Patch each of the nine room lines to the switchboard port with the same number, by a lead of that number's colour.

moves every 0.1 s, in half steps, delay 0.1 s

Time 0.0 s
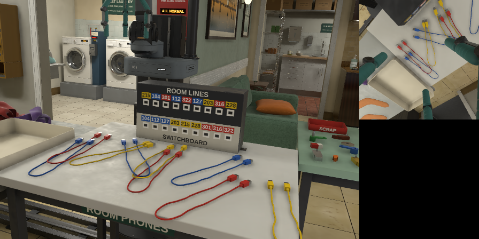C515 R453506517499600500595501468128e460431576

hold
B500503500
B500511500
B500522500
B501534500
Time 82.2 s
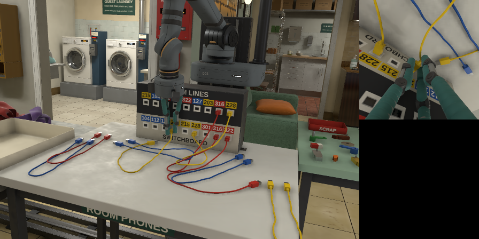C515 R494584521505598517448517417018e501455519

hold
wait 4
R502500502502500500500
R503500503505498503500
R505502505507496504500
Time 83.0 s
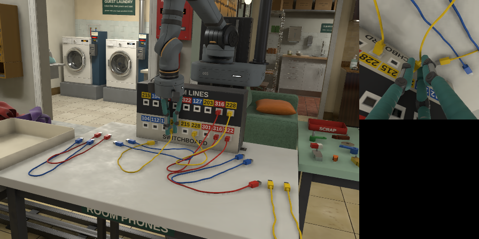C515 R494584521505598518448518417018e502455519

R505502507509494504500
R506500510509496504500
R507500514
R508500520
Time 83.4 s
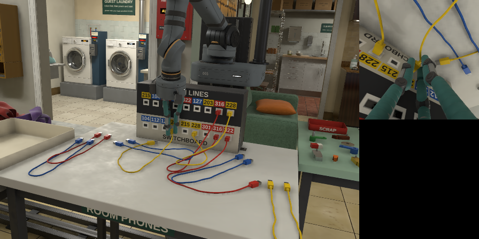C515 R494585520502598522450520416018e504456517

R509500525
R510500527
R511500531
R512500536
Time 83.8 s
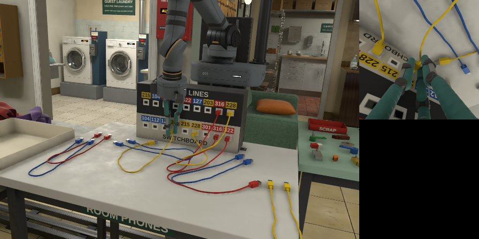C515 R494585520501598520450518415018e504455518

R514500538
R515500540
R501498506500500500500
hold
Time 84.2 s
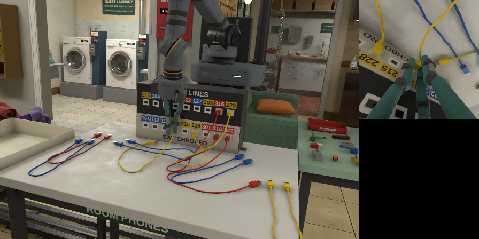C515 R494585521501598519451517415018e504454519

hold
hold
hold
hold
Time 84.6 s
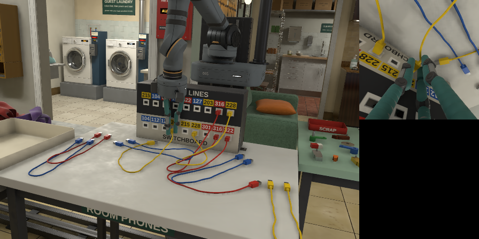C515 R494584521501598518451517415018e504455518

R499498504
R498498500
R497498493
R495498493
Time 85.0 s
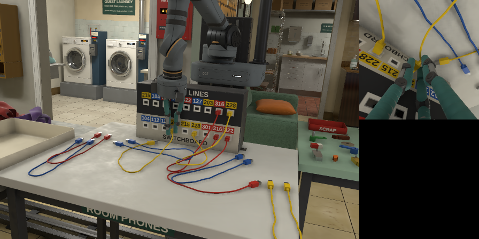C515 R494584521501598519451517415018e504455518

hold
hold
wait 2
R497498495500502502500
R496500499504504501500
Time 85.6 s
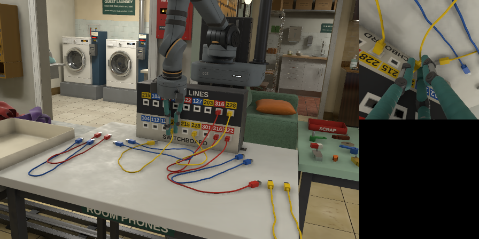C515 R494584521502598520451518415018e504455518

R497500503506506501500
R499500506
R502500511503502503500
R503500515
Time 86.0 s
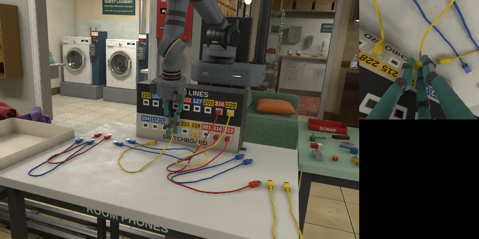C515 R494585521502598521449519416018e504455517

R504500519
R505500524
R506500526
R507500530
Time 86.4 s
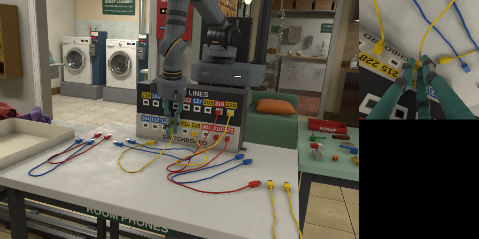C515 R494584521501598520449518416018e504455518

R509500533
R509500535
R510502537
R511502541
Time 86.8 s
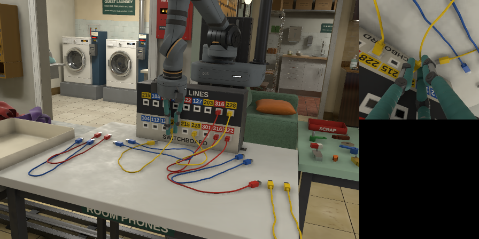C515 R494584521501598519449517416018e504454519

R513500544
R501498506500500500500
hold
hold
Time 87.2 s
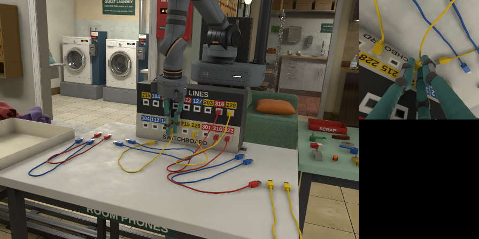C515 R494584521501599517449515416018e504454519

hold
hold
hold
R496498499
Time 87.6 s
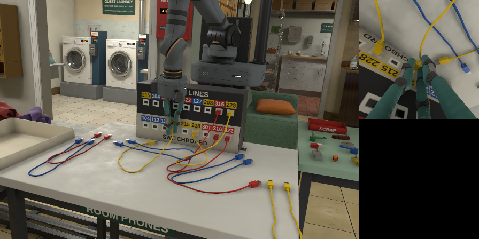C515 R494584521501598517449515415018e504454519

R495498493
hold
hold
hold
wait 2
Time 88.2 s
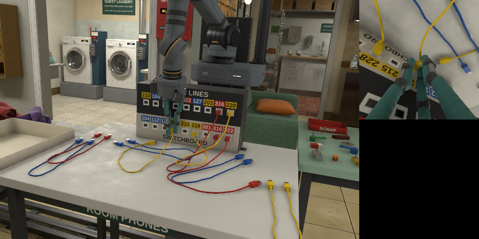C515 R494584521502598519449517416018e504455518

R495498495502502500500
R494500499508506502500
R495500503508506502500
R498500508
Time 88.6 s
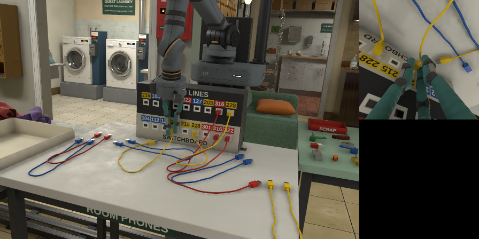C515 R494585521503597522447520418018e503456517

R499500512
R501500515
R502500519
R503500523
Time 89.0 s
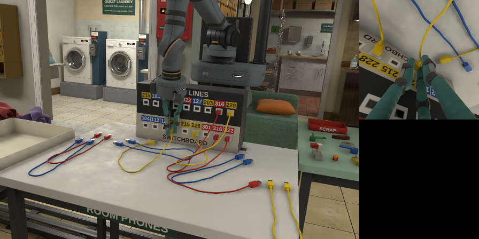C515 R494584521502598521447519417018e503455518

R504500526
R506502528
R507502532
R507502534
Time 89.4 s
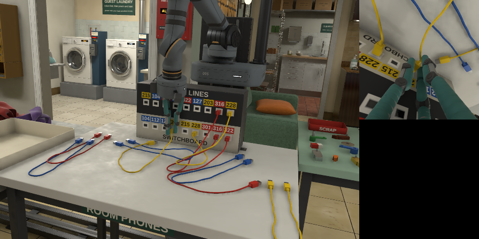C515 R494584521501598519447517417018e504454518

R508502537
R510502539
R511502543
R510502545
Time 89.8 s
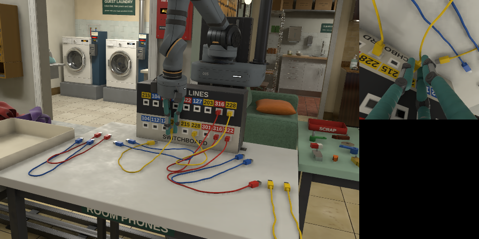C515 R494584521501598518447515417018e504454519

R501498506500500500500
hold
hold
hold
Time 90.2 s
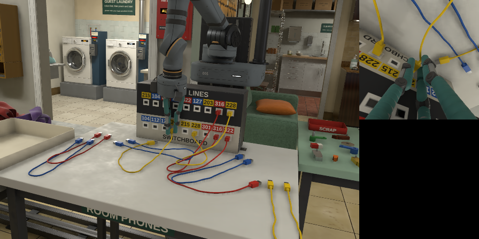C515 R494584521501599516447514416018e504454519

hold
hold
R496498499
R494498490
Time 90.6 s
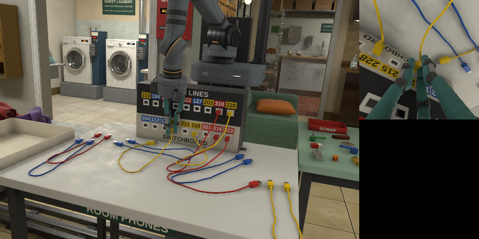C515 R494584521501599517447515417018e504454519

hold
hold
hold
hold
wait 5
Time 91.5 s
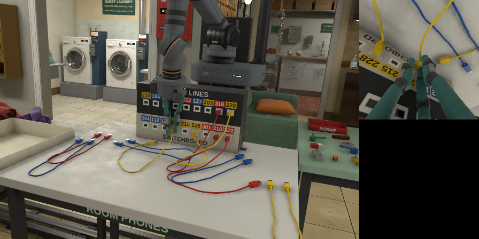C515 R494584521502598518447517417018e503455518

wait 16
R496496489497494503500
R498496489497490503500
R498496489495488503500
R498496489495488503500
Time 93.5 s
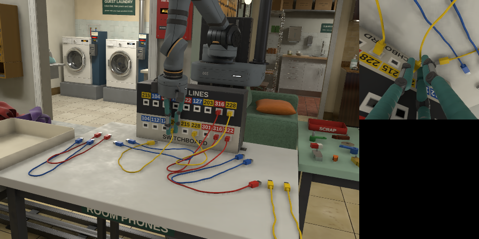C515 R495584520500598518451515414018e505454518

R498498491
hold
hold
hold
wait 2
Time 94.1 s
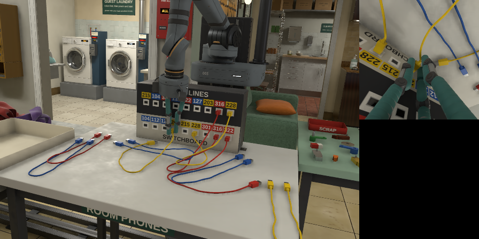C515 R495584520499599517454514412018e505454519

hold
R499498494500494502500
R500498498502492500500
R502498502504494501500
R503498507
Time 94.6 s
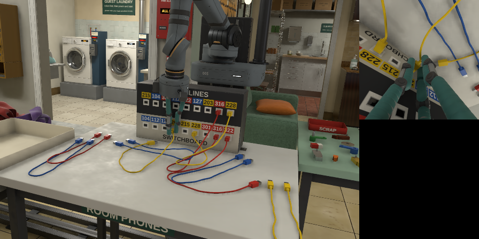C515 R495584520499599517456515411018e506454518

R504498511
R505498515
R508498520
R509498525
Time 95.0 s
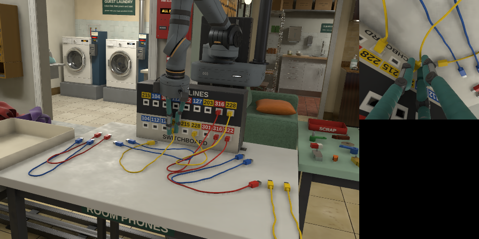C515 R495584520498599516458514410018e507454519

R508498527
R509500531
R511500533
R511500533
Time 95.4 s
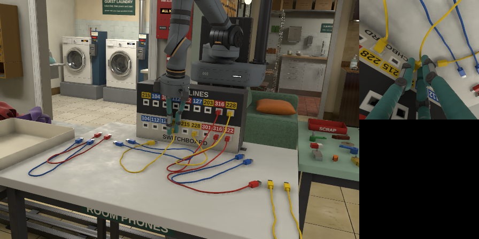C515 R495584521497599515458513410018e507453520

R511498533
R511498533
R510498535
R512498538
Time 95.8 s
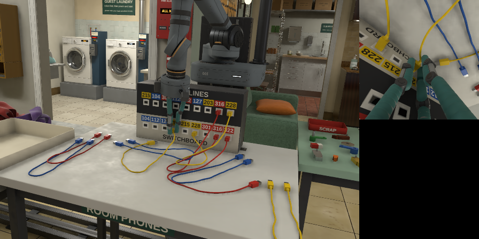C515 R496584522498599517458515410018e507453520

R513498540
R501496506500502500500
hold
hold
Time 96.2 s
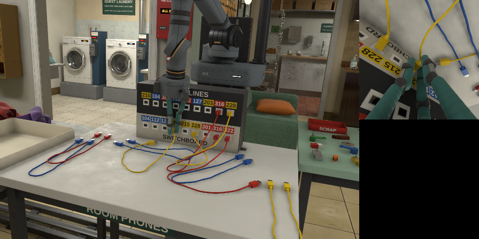C515 R496584522498599517458514410018e507453520

R501498506500500500500
R501498506500500500500
hold
R501498504502500500500
